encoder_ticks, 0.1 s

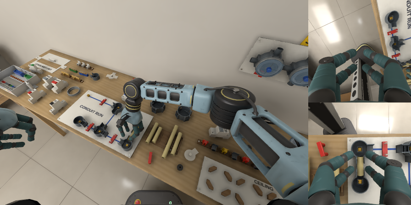R joints 73 -1 -95 67 102 -78 1, 377 111 931, -38 19 -91, 44 90 0, 22, tips 19 -19 131, 19 19 131, -19 20 131, -19 -20 131. L joints 79 110 -77 131 -86 89 -26, 301 424 1068, 0 0 -100, 68 -73 0, 12, tips 19 15 130, 19 -14 129, -19 -13 129, -19 13 129. Torso joints 783. Base. Head 0 52. Camera 127 4 1476, 61 0 -79, 0 -100 0
2883,2038,973,2813,3203,1160,2058,22,19,-19,131,19,19,131,-19,20,131,-19,-20,131,2943,3302,1174,3534,1073,3062,1748,12,19,15,130,19,-14,129,-19,-13,129,-19,13,129,783,0,0,2048,2047,2640

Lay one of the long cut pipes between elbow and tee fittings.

2938,2144,991,2959,3237,1134,2102,23,19,-19,130,19,20,131,-19,20,131,-19,-20,131,2928,3198,1175,3617,1047,3056,1831,3,19,9,129,19,-5,127,-19,-5,127,-19,5,127,783,0,0,2048,2047,2640
